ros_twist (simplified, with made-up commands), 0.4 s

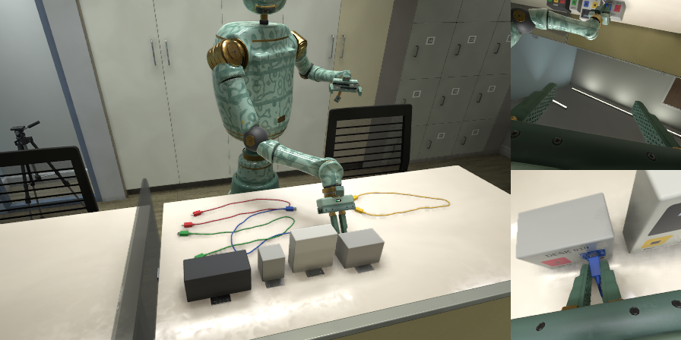R 595 -332 48, 48 -42 -77, -64 -77 2, 14. L 345 206 358, 44 -90 -7, 90 44 -4, 110. Base. Camera 822 -1080 685, -53 70 -48, 80 60 0

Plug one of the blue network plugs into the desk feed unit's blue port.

right_twist: {linear: {x: 0.002, y: -0.005, z: -0.002}, angular: {x: 0.02, y: 0.01, z: 0.01}}
right_gripper: {position: 0.000}
left_twist: {linear: {x: 0.000, y: 0.000, z: 0.000}, angular: {x: 0.00, y: 0.00, z: 0.00}}
left_gripper: {position: 0.110}
cmd_vel: {linear: {x: -0.001, y: 0.000}, angular: {z: 0.001}}
